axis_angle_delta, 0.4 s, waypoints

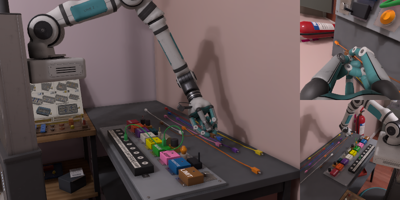R 530 -405 102, -9 -64 -77, 75 46 -47, 15, tips 0 11 131, 11 -6 145, -13 -18 87, -9 8 146, 13 8 112. Base. Camera -225 -1129 445, 54 82 -19, 83 -56 -4

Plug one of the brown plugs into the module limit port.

position: -5.4 2.9 6.6; rotation: 0.70 -0.70 0.13 21.3; gripper: 1.4; thumb: 0.0 0.7 -0.7; index: -1.3 0.9 -0.9; middle: 0.1 0.2 0.6; ring: 1.3 -1.2 -1.1; little: 0.6 -0.2 -1.0
base: 0.0 0.0 0.0
